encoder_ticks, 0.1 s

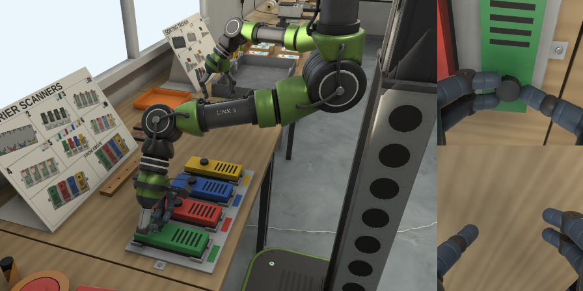R joints 19 -11 98 33 -63 122, 433 -283 106, 0 0 -100, -86 -50 0, 67, tips 0 -43 145, 12 42 147, -12 42 146. L joints 16 -13 91 -39 -71 -95, 355 363 54, 0 -2 -100, 0 100 -2, 17, tips 0 17 129, 12 -17 131, -12 -17 130. Torso joints 816. Base. Camera 39 881 623, 27 -81 -52, -95 -32 0
2259,1924,3167,2423,1335,3441,67,0,-43,145,12,42,147,-12,42,146,2225,1906,3085,1600,1237,967,17,0,17,129,12,-17,131,-12,-17,130,816,0,0,2048

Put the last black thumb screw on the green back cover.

2259,1924,3167,2423,1335,3440,67,0,-44,145,12,42,147,-12,42,147,2221,1906,3080,1598,1238,973,2,0,16,129,12,-14,130,-12,-15,130,816,0,0,2048
